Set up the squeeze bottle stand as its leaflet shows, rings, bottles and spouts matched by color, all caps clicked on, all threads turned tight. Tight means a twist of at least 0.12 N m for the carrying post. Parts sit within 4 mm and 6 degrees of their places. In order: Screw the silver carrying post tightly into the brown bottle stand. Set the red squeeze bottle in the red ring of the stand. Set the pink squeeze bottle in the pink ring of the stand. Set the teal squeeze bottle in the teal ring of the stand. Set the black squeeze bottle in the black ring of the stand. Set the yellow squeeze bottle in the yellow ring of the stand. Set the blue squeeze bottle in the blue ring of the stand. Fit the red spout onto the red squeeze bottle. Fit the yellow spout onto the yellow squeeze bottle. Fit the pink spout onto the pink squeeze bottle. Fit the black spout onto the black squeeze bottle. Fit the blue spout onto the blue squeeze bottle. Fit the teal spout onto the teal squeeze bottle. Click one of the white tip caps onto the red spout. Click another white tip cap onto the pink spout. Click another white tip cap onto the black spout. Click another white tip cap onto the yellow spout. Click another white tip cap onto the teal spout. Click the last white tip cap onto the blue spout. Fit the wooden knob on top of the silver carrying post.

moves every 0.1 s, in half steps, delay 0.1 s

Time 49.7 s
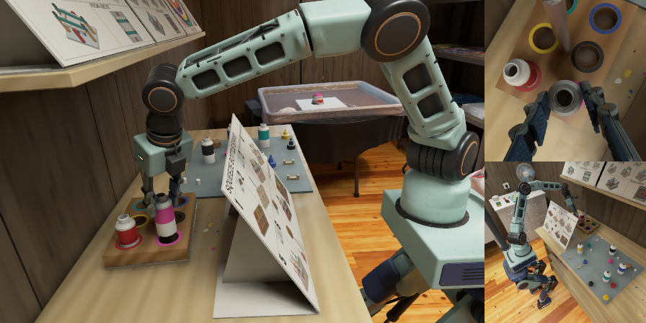C523 R448587404475593529573498568043e551503380

R501520502
R500524500
R500526500
R500530500
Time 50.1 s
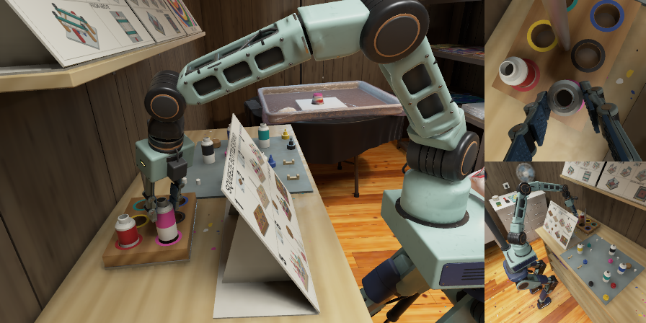C523 R448591404475593529572498569043e550504380

R500534500498498501500
R502530499e494508492
R500520500500500500500
R500510500
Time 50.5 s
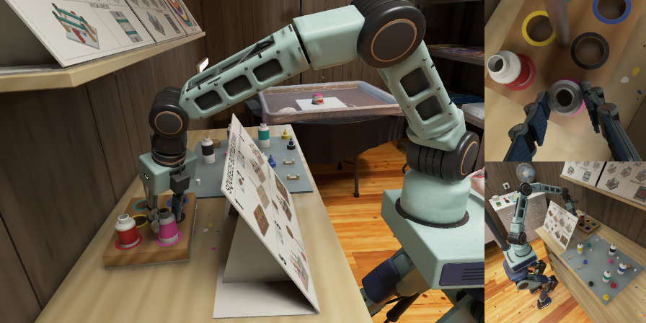C523 R448598404475593528572499570043e549505379

R500504500
hold
hold
R500502500499500498510
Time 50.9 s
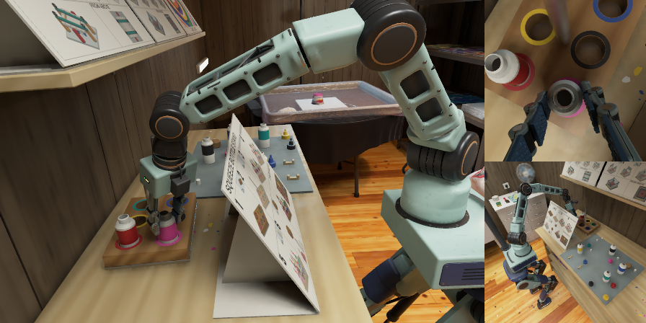C523 R448599404475593528572499569043e549506378

hold
R500500500500500500500
hold
R500492500
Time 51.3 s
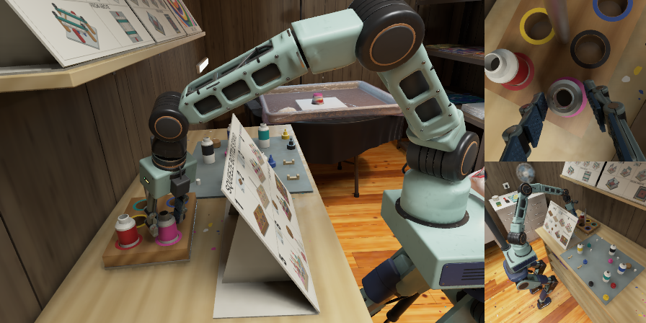C523 R448599404475593528572498569053e548506378

R502482499
R500464500
R499446506
R503438528500498500507
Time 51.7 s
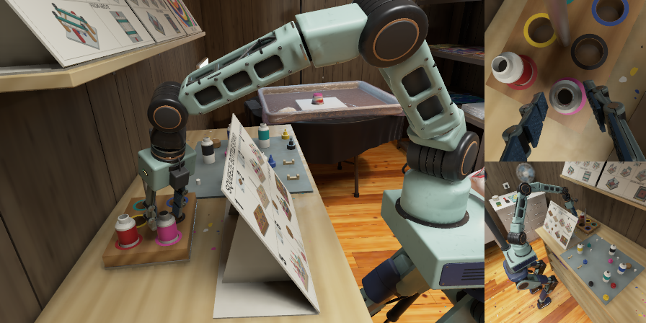C523 R448593404475593528572498570053e550505379

R512438556
R519446578499498498500
R524460589498496497500
R529472596498496497500
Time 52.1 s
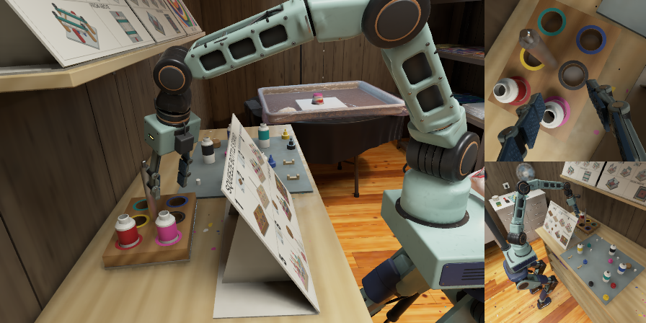C523 R450582415475593527571499571060e553499386

R533478600498498497500
R533482600498496497500
R533484600
R534488599499496498500
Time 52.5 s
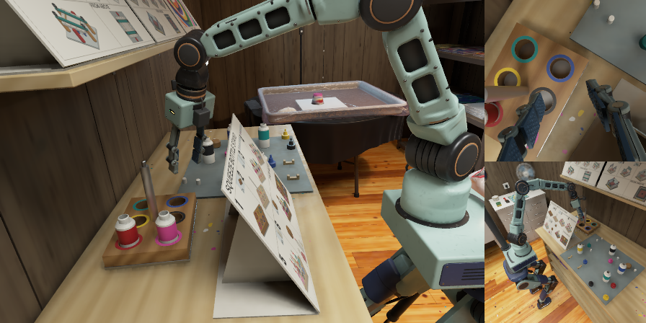C523 R458576439476594524568499573060e557494397

R536492598500496500500
R539496599
R540498597501496502500
R543502598502496503500e512492529
